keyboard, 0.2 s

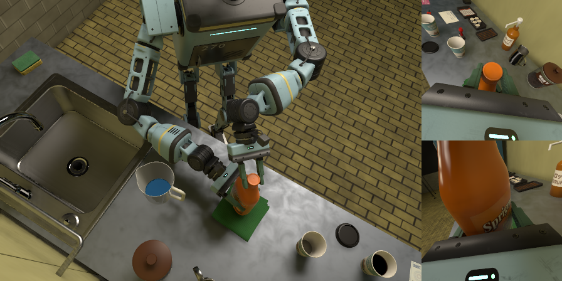R 209 1022 281, 78 10 -62, -62 -1 -78, 73. L 194 878 290, 21 56 -80, -97 -1 -25, 38. Camera 1138, 7 90 43, 100 -8 0

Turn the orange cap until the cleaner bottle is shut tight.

R> x10 L> f1 s1 e13 x9
